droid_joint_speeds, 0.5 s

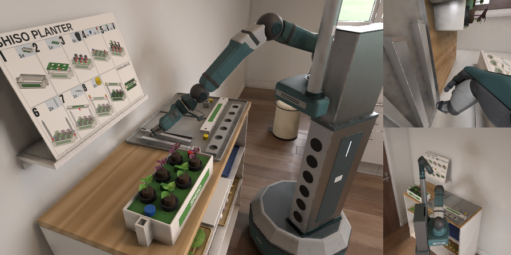R joints -86 59 75 -13 -61, 139 775 915, 57 50 -65, -65 76 2, 16, tips 15 25 125, 15 69 126, 6 43 74. Torso joints 649. Base. Camera -721 974 1438, 80 -33 -51, -40 -91 -4

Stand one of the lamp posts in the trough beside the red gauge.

[0.00, 0.09, -0.11, -0.02, -0.13, 0.84, 0.000, 0.000, 0.000, 0.000, 0.000, 0.000, 0.000, 0.000, 0.000, 0.000, 0.000, 0.000, 0.000]
